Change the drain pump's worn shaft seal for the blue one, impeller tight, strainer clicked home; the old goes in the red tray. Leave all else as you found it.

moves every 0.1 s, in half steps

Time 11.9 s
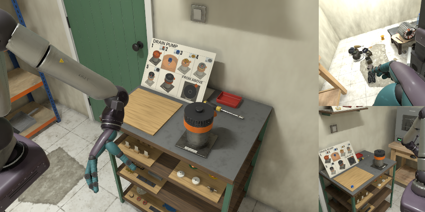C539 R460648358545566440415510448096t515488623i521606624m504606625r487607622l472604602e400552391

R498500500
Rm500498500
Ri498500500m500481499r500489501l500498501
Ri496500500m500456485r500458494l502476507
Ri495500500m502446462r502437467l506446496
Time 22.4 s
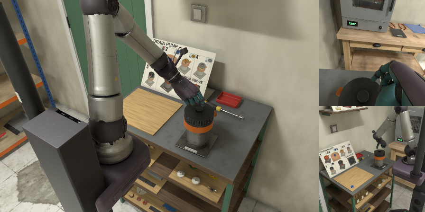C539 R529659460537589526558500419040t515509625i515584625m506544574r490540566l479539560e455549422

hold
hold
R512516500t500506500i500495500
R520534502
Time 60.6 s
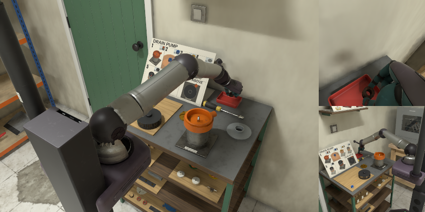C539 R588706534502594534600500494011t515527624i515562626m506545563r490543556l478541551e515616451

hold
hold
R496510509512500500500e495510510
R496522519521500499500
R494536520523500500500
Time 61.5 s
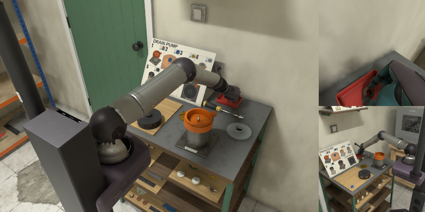C539 R588716538502588547600500494011t515527624i515562626m506545563r490543556l478541551e514621454

hold
hold
hold
hold
Rt501507498i501493498
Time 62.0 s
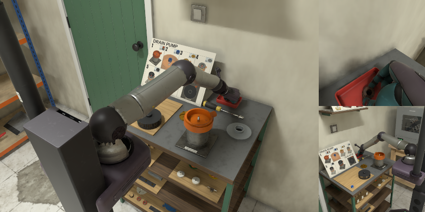C539 R588718538503588547600500494011t515527624i515562626m506545563r490543556l478541551e514623455

R499496498t501500500i500499500
Rt500498500i500502500
R499490498t500496500i500504500
R498472497t500490500i500512500m500500502r500499502l500499501
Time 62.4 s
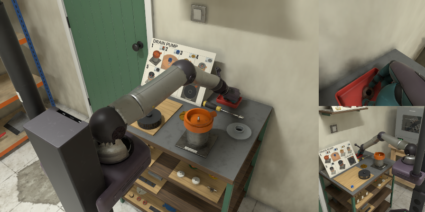C539 R588717538503588547600500494015t515525624i515565626m506545563r490543556l478541551e514623455

R498448497t500488500i500515499m500498506r500496504l501498505
R493418497499498498500t500493500i500510499m500500506r500499505l500499504
R486396497497496499500m500500506r500499503l500499503
R472382496496494500500m500500505r500501504l500500503e488402477
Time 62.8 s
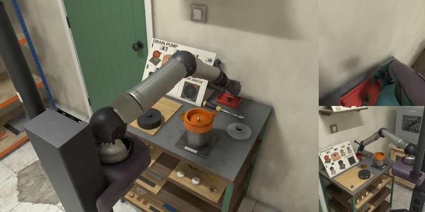C539 R587706538503589546600500495032t515515624i515578625m506545570r490541561l478540555e513613453

R458378493496494500500m500499504l500500503
R435384491496492500500m500499503r500501503
R418394490496492500500r500500502l501500502
R400410487496492500500
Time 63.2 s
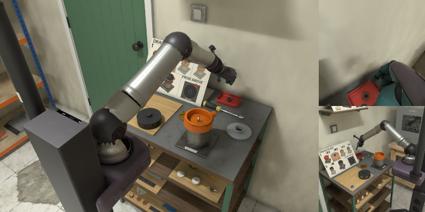C539 R576684537501590544600499499031t515515624i515578625m506543574r490541564l478539559e508594448

R390426486496494500500r500499501
R380444485496494500500r500499501l500500501e425414493
R373458485496494500500
R370470484494492499500
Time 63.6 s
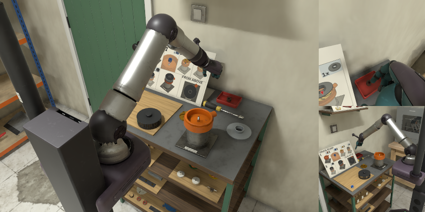C539 R555674534499591542600499503031t515515624i515578625m506543574r490540566l478539560e496578446

R367480484494492499500
R367490484494494501500
R366496482494494501500
R365502483496494500500
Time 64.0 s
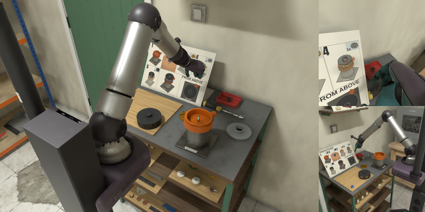C539 R535673532498592540600499507031t515515624i515578625m506543574r490540566l478539560e483569445

R366508485496492500500
R367514484496492500500e434478503
R369518483496494500500
R369520483496494500500
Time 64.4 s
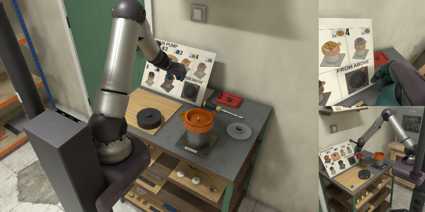C539 R509675529497593537599499511031t515515624i515578625m506543574r490540566l478539560e471564446

R370524484496494500500
R372528483496492500500
R372532483494492499500
R372534483494492499500
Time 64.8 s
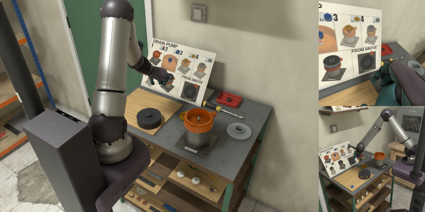C539 R487680527496594534599499515031t515515624i515578625m506543574r490540566l478539560e462563447

R372536483496494500500
R375538484496494500500
R375542484496494500500
R377546484496494500500
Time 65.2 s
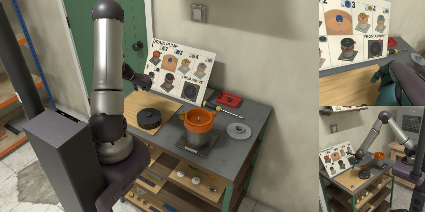C539 R465687524495595531598499519031t515515624i515578625m506543574r490540566l478539560e454566451

R377550484497494499500e440532533
R379554483497494499500e437538535
R379556483496492500500e435544536
R383562486496492500500
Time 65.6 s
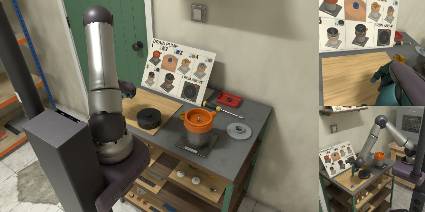C539 R444697522494595529597500523031t515515624i515578625m506543574r490540566l478539560e444572457

R392566485496494500500
R413566488497494499500
R437560490497496499500
R465540493
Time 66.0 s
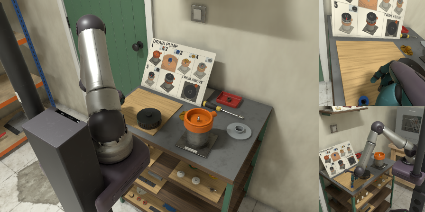C539 R431707520493596527597500526031t515515624i515578625m506543574r490540566l478539560e435581463

hold
hold
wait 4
R503498498
hold
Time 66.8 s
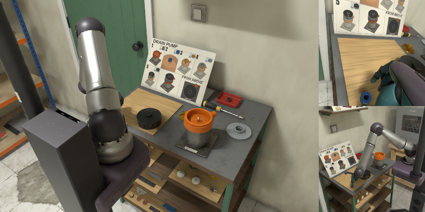C539 R429709520493596526597500526031t515515624i515578625m506543574r490540566l478539560e433583464

hold
hold
R499516494t500505500i500495500
R497532492
R497542492t500505500
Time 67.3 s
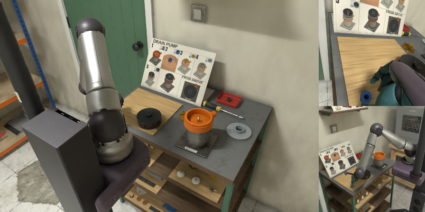C539 R429712520493596526597500526026t515518624i515575625m506543574r490540566l478539560e433585465

R499538494t500504500i500496500
R500524496t500504500i500496500
R500512496t500504500i500496500
R499502498t500504500i500496500
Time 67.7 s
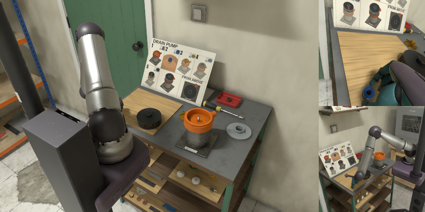C539 R429717519493596526597500526020t515522624i515571625m506543574r490540566l478539560e431589467

Rt500504500i500496500
R501498497t500505500i500496500
Rt500505500i500496500
Rt500505500i500496500
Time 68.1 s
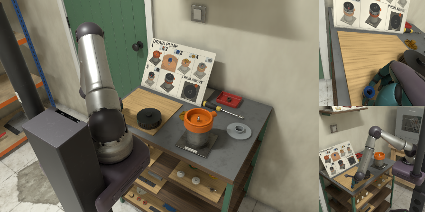C539 R428717519493596526597500526012t516527625i515566625m506543574r490540566l478539560e431589467

Rt500501500i500501500
Rt500505499i500496499m500500499l500500499
Rt500510497i501491497m500500497r500500497l500500497
Rt501513496i502487496l501500497
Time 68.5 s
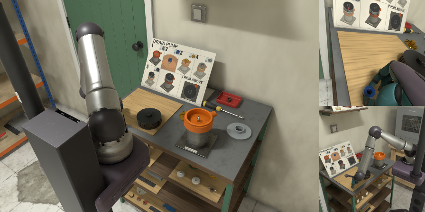C539 R429717519493596526597500526010t515529624i515565625m507543572r490540564l478539558e431589467

R501494497m500500497r500500497
R506470494500504500500m500500497r500500497l501501498
R518442487500510500500m500500497l501501498
R542420474500518500500i501488497m500500497r500500497l500500498
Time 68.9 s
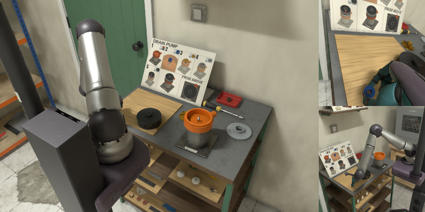C539 R430711518494596527597500523009t515530624i516565625m507544569r490540561l479540555e433586465

R569412459500524500500m500500497r500500497l500500498
R589418447500526500500e544424449
R600426440500528500500m500500497r500501498l500501498
R606434436500530500500
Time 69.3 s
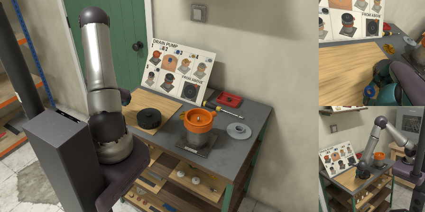C539 R443699511497596527600500510009t515530624i515565625m507544566r490541558l479540553e440573457

R608440435500530500500
R613446435500530500500m500501498r499501499l500501499
R611452433500530500500
R613454432500530500500
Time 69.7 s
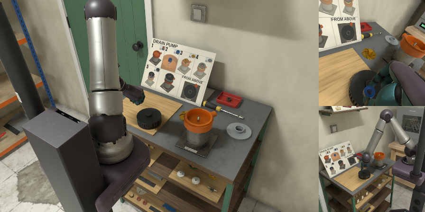C539 R462690501502596528600500492010t515530624i515565625m507544563r490542557l478542552e449563448

R613456432499530498500r500501499l500500499
R616458433499528498500
R615462431500528500500
R615464431500528500500e528472450
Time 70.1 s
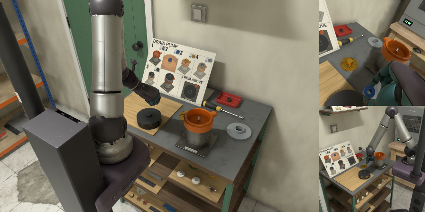C539 R484682488507596527596500473010t515530624i515565625m507545563r490543556l478542551e457557438

R615466431500530500500
R618468432499530498500
R619472431500530500500
R618476429500530500500
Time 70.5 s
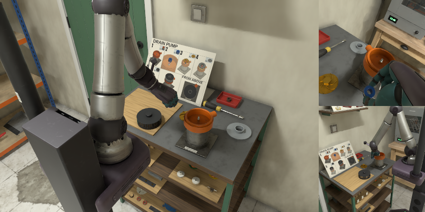C539 R505677477512596525590500457010t515530624i515565625m507545563r490543556l478542551e461553430

R618478429500530500500
R618484429499530498500
R616490433499528498500
R598504442500524500500
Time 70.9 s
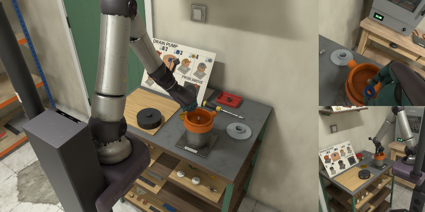C539 R525675465516596522581500442010t515530624i515565625m507545563r490543556l478542551e467552427

R575516454500520500500
R545516470
hold
R506502494
